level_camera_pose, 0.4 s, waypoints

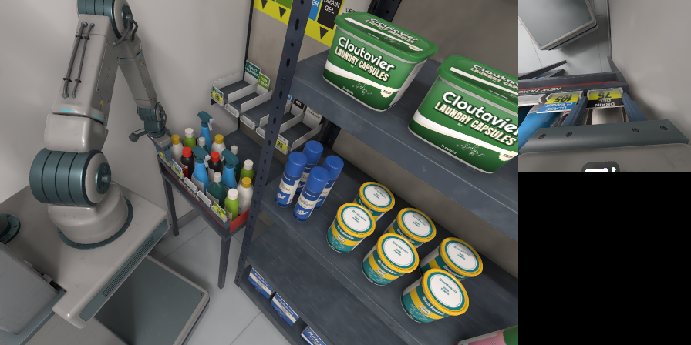R -277 848 805, 7 100 7, -71 0 71, 64. Base. Camera 1000, 11 75 66, 99 -14 0
R431712451507600507429500571064 B500500500

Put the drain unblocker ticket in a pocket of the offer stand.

R431703451507600506429501571054
